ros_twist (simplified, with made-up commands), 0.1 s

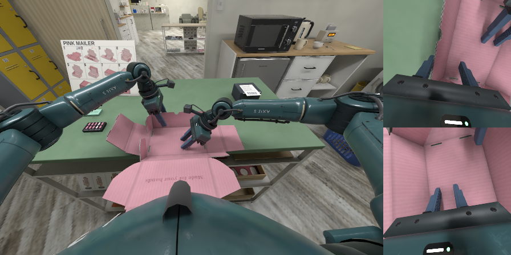R 431 1 878, -1 63 -78, 100 2 1, 30. L 541 83 916, -2 -26 -97, -100 0 2, 60. Base. Head -4 45. Camera 108 -6 1289, 70 -5 -71, -7 -100 0

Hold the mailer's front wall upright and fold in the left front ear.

right_twist: {linear: {x: 0.000, y: 0.000, z: 0.000}, angular: {x: 0.00, y: 0.00, z: 0.00}}
right_gripper: {position: 0.030}
left_twist: {linear: {x: 0.000, y: 0.000, z: 0.000}, angular: {x: 0.00, y: 0.00, z: 0.00}}
left_gripper: {position: 0.060}
cmd_vel: {linear: {x: 0.000, y: 0.000}, angular: {z: 0.00}}
head: {pan: 0.00, tilt: 0.00}
